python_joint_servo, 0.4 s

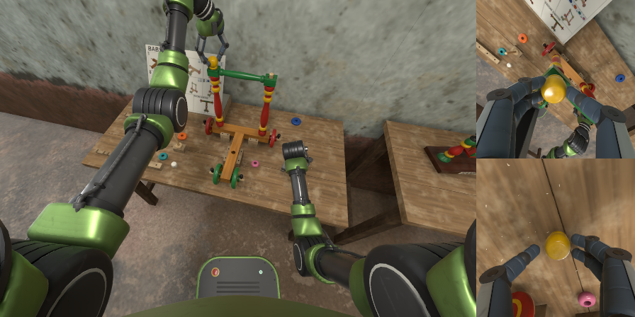R joints -2 7 95 -22 -64 -147, 582 -242 34, 5 -2 -100, -89 46 -5, 45, tips 0 -31 146, 12 30 147, -12 30 147. L joints -6 72 51 32 -97 133, 793 90 438, 2 3 -100, 44 -90 -2, 26, tips 0 21 144, 12 -22 146, -12 -22 147. Torso joints 589. Base. Head 0 57. Camera 106 0 841, 54 0 -84, 0 -100 0
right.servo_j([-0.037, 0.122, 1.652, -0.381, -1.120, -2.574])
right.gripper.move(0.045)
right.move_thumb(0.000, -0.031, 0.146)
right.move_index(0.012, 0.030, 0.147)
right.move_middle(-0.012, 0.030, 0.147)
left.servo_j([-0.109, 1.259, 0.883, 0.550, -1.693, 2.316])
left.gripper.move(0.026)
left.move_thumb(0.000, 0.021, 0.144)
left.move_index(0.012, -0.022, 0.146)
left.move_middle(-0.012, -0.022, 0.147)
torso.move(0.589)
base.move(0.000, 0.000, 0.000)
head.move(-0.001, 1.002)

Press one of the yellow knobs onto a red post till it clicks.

right.gripper.move(0.044)
left.servo_j([-0.108, 1.247, 0.887, 0.550, -1.685, 2.310])
left.gripper.move(0.011)
left.move_thumb(0.000, -0.007, 0.130)
left.move_index(0.012, 0.003, 0.136)
left.move_middle(-0.012, 0.004, 0.137)
